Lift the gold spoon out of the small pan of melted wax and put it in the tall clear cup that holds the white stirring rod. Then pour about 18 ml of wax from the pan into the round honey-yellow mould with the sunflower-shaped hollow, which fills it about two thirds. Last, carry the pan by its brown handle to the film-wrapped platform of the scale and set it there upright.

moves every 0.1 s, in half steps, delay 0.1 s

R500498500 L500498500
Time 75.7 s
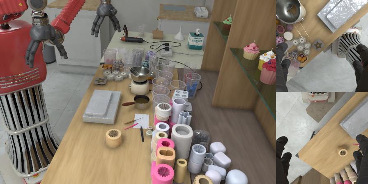C532 R409610483500600500577500564126t518426647i518574647m482574647r482426647e331567465 L461609576500600500424499436126t518574647i518426647m482426647r482574647e422567646

L501498502
L504500505
L509502510498496501500
L515504516496494501500
L520508523494494500500
L525512528492492500500e511536528
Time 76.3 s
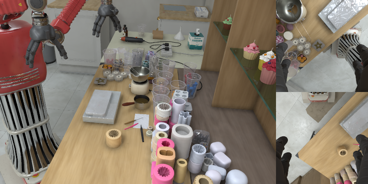C532 R409610483500600500577500564126t518426647i518574647m482574647r482426647e330567465 L463610577499600498425498434126t518574647i518426647m482426647r482574647e422569647

L530516531492490500500e515544529
L533522532492488502500e517548528
L537528533490488503500e519554530
L539534532490488503500e521558527
L541542531491488505500e526566523
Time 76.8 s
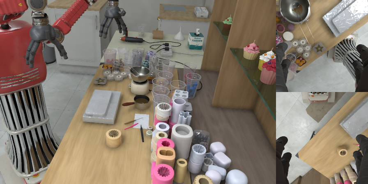C532 R409610483500600500577500564126t518426647i518574647m482574647r482426647e330567465 L470615585498599490431492428126t518574647i518426647m482426647r482574647e426581655

R501498502 L543548525491488505500e529568518
L543554516491488505500e533574513
L542558508494490506500e537576505
L541562498494494506500e543576495
L539564484495496506500e546574486
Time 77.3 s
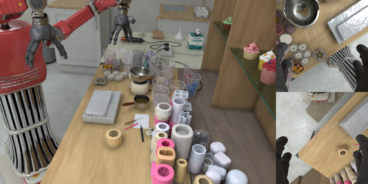C532 R409610483500600500577500564126t518426647i518574647m482574647r482426647e330567465 L481629590495598481440482422126t518574647i518426647m482426647r482574647e434600659

L536562473497496505500e547572477
L536560462e550566466
L533556450502502501500e552562457
L530550441504504499500e552552451
L526540434505504496500
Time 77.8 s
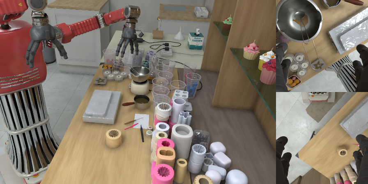C532 R409610483500600500577500564126t518426647i518574647m482574647r482426647e330567465 L491645582491597479442478421126t518574647i518426647m482426647r482574647e447618652

L522532428507504496500
Re500500500 L521524425508506493500e546524432
L520514421507508489500e540508433
L517502419509508487500e537496430
L514496421510506484500e534494427
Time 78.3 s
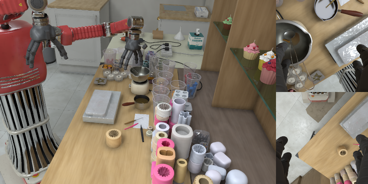C532 R409610483500600500577500564126t518426647i518574647m482574647r482426647e330567465 L497654563495599486438485423126t518574647i518426647m482426647r482574647e459626636

L510490430510506484500e528490433
L508484437510506484500e523484437
L507478441509504483500e518480442
L508476450509504483500e513476452
L506476456507504483500e511478453
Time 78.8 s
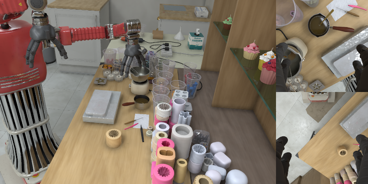C532 R409610483500600500577500564126t518426647i518574647m482574647r482426647e330567465 L500651545508600495433502426126t518574647i518426647m482426647r482574647e466623618

L504474463506502486500e507480462
L503476470504502486500e504482472
L503482476505502488500e503482476
L501484481504500493500
L501488489503500495500
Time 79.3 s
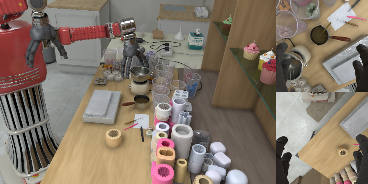C532 R409610483500600500577500564126t518426647i518574647m482574647r482426647e330567465 L502645535521598501432515428126t518574647i518426647m482426647r482574647e468617608

hold
hold
hold
hold
hold
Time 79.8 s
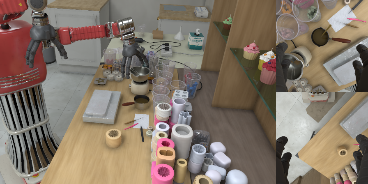C532 R409610483500600500577500564126t518426647i518574647m482574647r482426647e330567465 L502644534523597502432518428126t518574647i518426647m482426647r482574647e468616606

L499496502
hold
hold
hold
L505510494505500496500t500496500i500504500m500504500r500496500
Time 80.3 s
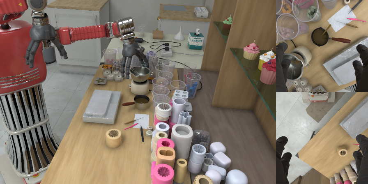C532 R409610483500600500577500564126t518426647i518574647m482574647r482426647e330567465 L502644534523597502432518428126t518574647i518426647m482426647r482574647e468616606

L509524487511498495500t500493500i500507500m500507500r500493500
L511534480515498493500t500490500i500510500m500510500r500490500e503498470
L510538478517498493500t500490500i500510500m500510500r500490500e502490466
L513536479516498491500t500491500i500511500m500511500r500489500
L513534479514498492500t500493500i500511500m500511500r500489500
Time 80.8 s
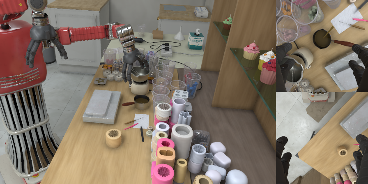C532 R409610483500600500577500564126t518426647i518574647m482574647r482426647e330567465 L504651530527595512434528430112t518564647i518436647m482436647r482564647e469615600

L511538480517498493500t500495500i500511500m500511500r500489500
L511538480517498493500t500495500i500511500m500511500r500489500e500502458
L513538479516498491500t500494500i500511500m500511500r500489500e497490457
L513534479514498492500t500493500i500511500m500511500r500489500
L511534480514498492500t500492500i500511500m500511500r500489500
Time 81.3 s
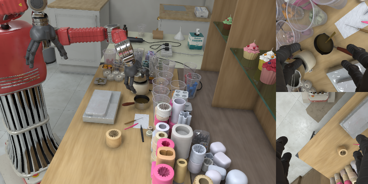C532 R409610483500600500577500564126t518426647i518574647m482574647r482426647e330567465 L508661525533590527438543434086t518554647i518452647m482452647r482548647e469615589

L511540480517498493500t500491500i500512500m500512500r500488500
L513538479517500493500t500491500i500512500m500512500r500488500
L511536480517500493500t500491500i500512500m500512500r500488500
L511534480516498491500t500491500i500512500m500512500r500488500
L508536479516498491500t500490500i500511500m500511500r500489500
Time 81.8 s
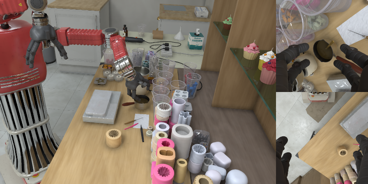C532 R409610483500600500577500564126t518426647i518574647m482574647r482426647e330567465 L511671520539583541442556441056t518541647i518469647m482469647r482531647e467618575

L508538479516498491500t500490500i500506500m500506500r500494500
L508536479514498492500t500489500i500504500m500504500r500496500
L504532480515500493500t500489500
L504526484513500494500t500496499i500508498m500508498r500492498
L502514491t500487495i500522491m500522491r500478491
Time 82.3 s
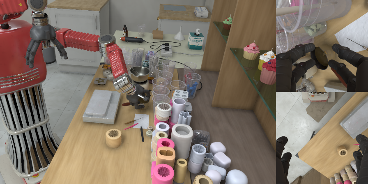C532 R409610483500600500577500564126t518426647i518574647m482574647r482426647e330567465 L514681514543573553448568449030t518525647i518479647m482479647r482521647e463624560

Lt500497500i500499500m500499500r500501500
Li500494502m500494502r500506502
hold
L501500502
L504506507
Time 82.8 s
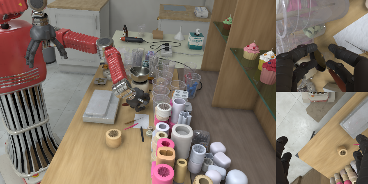C532 R409610483500600500577500564126t518426647i518574647m482574647r482426647e330567465 L514683513545571555449571451022t518520647i518482646m482482646r482518646e462626557

L508512514
L512518517
L512520517
L512518517
L511514515500498500500
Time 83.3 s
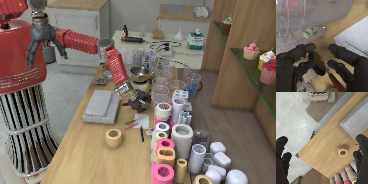C532 R409610483500600500577500564126t518426647i518574647m482574647r482426647e330567465 L516687516545571555449571451024t518520647i518480647m482480647r482520647e462628559

L505506511
L501500504
hold
hold
Lt500498500i500502500m500502500r500498500
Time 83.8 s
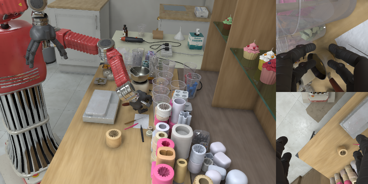C532 R409610483500600500577500564126t518426647i518574647m482574647r482426647e330567465 L518689518544571556450571450024t518520647i518480647m482480647r482520647e463629560

Lt500494500i500505500m500505500r500495500
hold
Lt500494500i500505500m500505500r500495500
Lt500494500i500505500m500505500r500495500
Lt500495500i500505500m500505500r500495500
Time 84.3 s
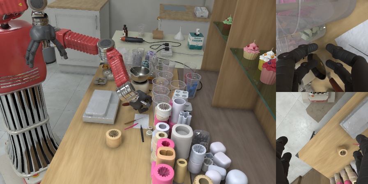C532 R409610483500600500577500564126t518426647i518574647m482574647r482426647e330567465 L518689518544571556449571450013t518514647i518485647m482485647r482515647e463629560

Lt500495500i500505500m500505500r500494500
Lt500495500i500506500m500506500r500494500
Lt500495500i500506500m500506500r500494500
Li500506500m500506500r500495500
Lt500492496i500512494m500512494r500488494
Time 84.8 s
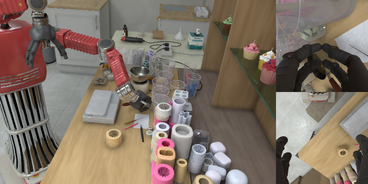C532 R409610483500600500577500564126t518426647i518574647m482574647r482426647e330567465 L518689518544571556449571450000t518506647i518492647m482491647r482508647e463629560

Lt500489493i500517490m500518490r500483490
Lt500496497i500506496m500507496r500493496
Lt500498499i500503498m500504498r500497498
Lt500499499i500502498
L499490502499500498500m500504498r500496498
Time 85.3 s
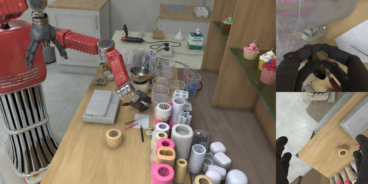C532 R409610483500600500577500564126t518426647i518574647m482574647r482426647e330567465 L518689517544571556449571450000t518505646i518493646m482493647r482507646e463629560

L496472501497502497500
L493454498494502495500i500503499
L491440497492502494500
L493426498487498491500
L498408494478496490500
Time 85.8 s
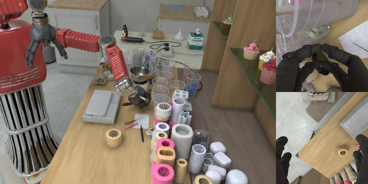C532 R409610483500600500577500564126t518426647i518574647m482574647r482426647e330567465 L517682517547571553451571449000t518506646i518493646m482492647r482507646e464624563

L504394493472494490500
L510390493468492491500
L519392492464490490500
L526398488464488490500
L530406481464488492500
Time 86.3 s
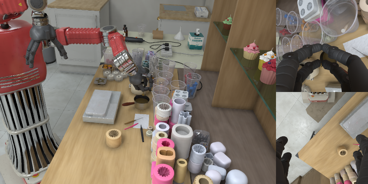C532 R409610483500600500577500564126t518426647i518574647m482574647r482426647e330567465 L519656514551578536461558429000t518506646i518493646m482492647r482507646e466612572

L538412474464490492500
L544420472464490490500
L548432471465490488500t500497499i500504499
L550448470464492486500
L548470473464492486500
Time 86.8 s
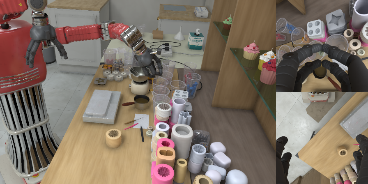C532 R409610483500600500577500564126t518426647i518574647m482574647r482426647e330567465 L529634506555582514473534410000t518506646i518493646m482492647r482507646e464605571

L546488478467494489500
L535498485474496491500
L520502492486496494500
L508500498493498496500
L502498499498500499500
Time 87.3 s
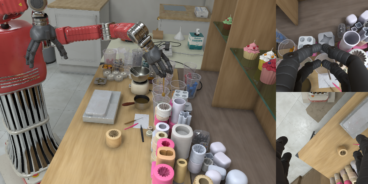C532 R409610483500600500577500564126t518426647i518574647m482574647r482426647e330567465 L539631500562579498481513403000t518506646i518493646m482492647r482507646e464606571

Lt500498499
hold
hold
Li500503498
hold
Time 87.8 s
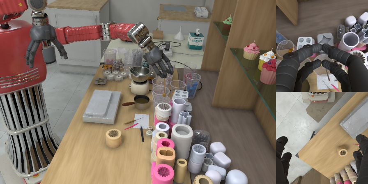C532 R409610483500600500577500564126t518426647i518574647m482574647r482426647e330567465 L540631500562578497481512403000t518506646i518493646m482492647r482507646e464606571

hold
L501516504499500502500
L506538506498498507500
L511560509499498511500
L513572509497498511500i500504499
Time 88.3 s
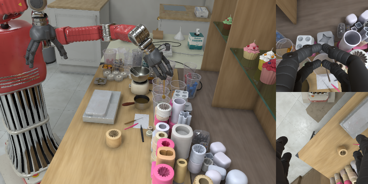C532 R409610483500600500577500564126t518426647i518574647m482574647r482426647e330567465 L540635501560580497481511402000t518506646i518493646m482492646r482507646e465608572

L508580512497498511500
L503580516500498513500
L496578514499498511500
L492572509498498507500
L492558502497498503500
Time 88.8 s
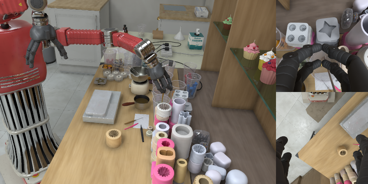C532 R409610483500600500577500564126t518426647i518574647m482574647r482426647e330567465 L542656503552586497482508402000t518506646i518493646m482492646r482507646e467617573

L494540502496500501500
L496528501496500501500
L498522499
L498514499
hold
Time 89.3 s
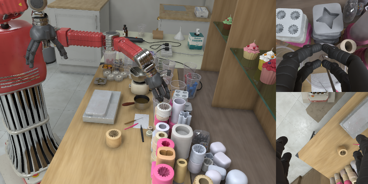C532 R409610483500600500577500564126t518426647i518574647m482574647r482426647e330567465 L540668503550586495483505402000t518506646i518493646m482492646r482507646e468622576

hold
hold
L501496502
hold
Li500503498
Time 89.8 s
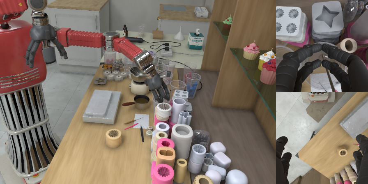C532 R409610483500600500577500564126t518426647i518574647m482574647r482426647e330567465 L540669503550586495483505402000t518506646i518493646m482492646r482507646e468623576

Lt500501500i500501499m500502499r500499499
Lt500505500i500497500m500498499r500503500
Lt500506501i500495501m500496500r500505501
Lm500496500r500505501
hold
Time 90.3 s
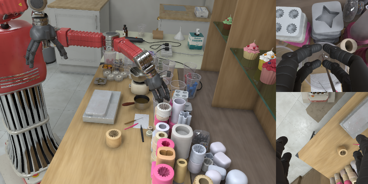C532 R409610483500600500577500564126t518426647i518574647m482574647r482426647e330567465 L540669503550586495483505402003t518510646i518491646m482491646r482509646e468623576

Lr500501500
hold
hold
Lt500501500
hold
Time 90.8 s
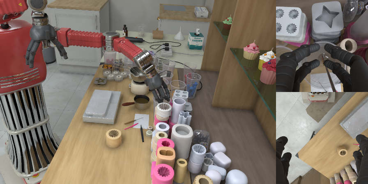C532 R409610483500600500577500564126t518426647i518574647m482574647r482426647e330567465 L540669503550586495482505402008t518511647i518488647m482488646r482512647e468623576

hold
hold
hold
hold
hold
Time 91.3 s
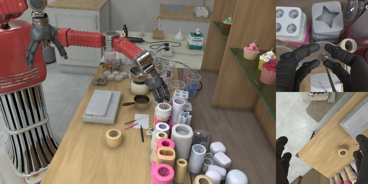C532 R409610483500600500577500564126t518426647i518574647m482574647r482426647e330567465 L540669503550586495482505402008t518512646i518488647m482488646r482512647e468623576

L500478500501506502500
L501458496502512501500
L501442496503516503500
L498442499505520503500
L497438505506528505500
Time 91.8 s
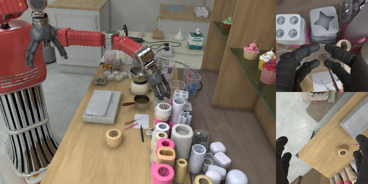C532 R409610483500600500577500564126t518426647i518574647m482574647r482426647e330567465 L540662502549587493475506403008t518512647i518488647m482488646r482512647e467620575

L495442512506534505500
L490456522506536505500
L485470527506538506500
L482486531506538506500
L480496531506538506500
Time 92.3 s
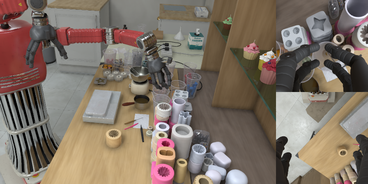C532 R409610483500600500577500564126t518426647i518574647m482574647r482426647e330567465 L538650505541590484447509416008t518512647i518488647m482488646r482512647e468615581

L476504530506538505500
L473508527506538505500
L470512526506538506500
L467516523506538506500
L467520521506540505500
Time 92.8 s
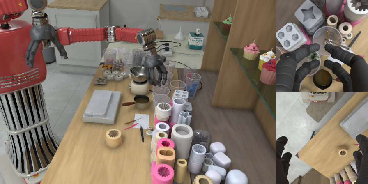C532 R409610483500600500577500564126t518426647i518574647m482574647r482426647e330567465 L531652512530592477421511440008t518512647i518488647m482488646r482512647e469617593

L466522519506540505500
L466524519506538505500
L465526517506538505500
L465526515506538505500
L467526514506540505500
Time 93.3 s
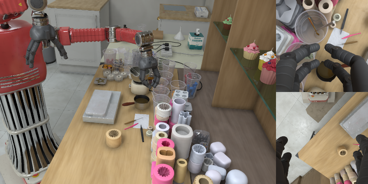C532 R409610483500600500577500564126t518426647i518574647m482574647r482426647e330567465 L522658517518595473405510472008t518512647i518488647m482488646r482512647e469620601

L467526514505540503500
L468526512505538503500e498504520
L466528510505538503500
L467526510505538503500
L467524508504538505500
